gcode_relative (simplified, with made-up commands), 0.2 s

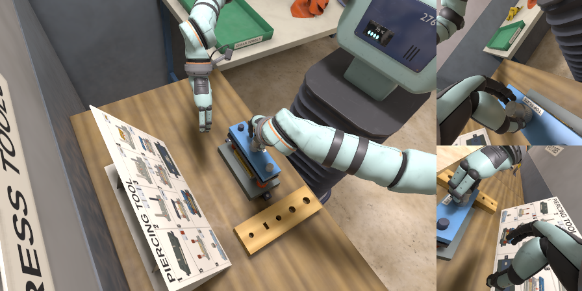R 491 -206 187, 0 0 -100, 59 81 0, 65, tips 13 0 104, 20 78 105, 5 79 105. L 414 -75 158, 0 1 -100, 44 90 1, 32, tips 13 -17 105, 20 -61 106, 6 -61 106. Base. Camera 784 114 741, -40 -35 -85, -75 66 9

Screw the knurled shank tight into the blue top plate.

T1 G91 G1 X-0.4 Y0.3 Z0.3 A0.0 B0.0 C0.0 S64.8
T2 G91 G1 X0.4 Y1.2 Z0.4 A0.0 B-0.1 C22.8 S32.5
T2 M100 (thumb) 0.2 -1.9 -0.2
T2 M100 (index) 0.0 0.5 -1.0
